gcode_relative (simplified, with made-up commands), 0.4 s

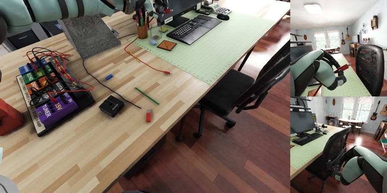R 496 -422 301, 27 58 -77, 91 -42 0, 0, tips 14 34 90, 16 44 91, 6 37 57. L 692 100 306, 4 -78 -63, -88 27 -40, 1, tips 15 -30 90, 15 -48 91, 5 -38 53. Base. Head 16 38. Camera 195 23 480, 59 22 -78, 27 -96 -7

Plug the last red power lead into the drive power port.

T2 G91 G1 X-3.8 Y-1.7 Z60.8 A-4.5 B-8.5 C-1.9 S0.0
T2 M100 (thumb) -0.6 1.5 1.3
T2 M100 (index) 0.0 -1.0 0.5
